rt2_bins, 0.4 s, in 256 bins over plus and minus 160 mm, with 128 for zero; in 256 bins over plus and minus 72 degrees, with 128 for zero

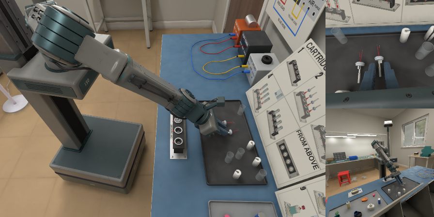R 714 -123 35, 68 19 -71, 27 -96 0, 16. Base. Camera 617 -579 652, -17 63 -76, 97 22 -4

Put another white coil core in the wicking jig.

0 129 129 118 128 128 128 217 128 128 128
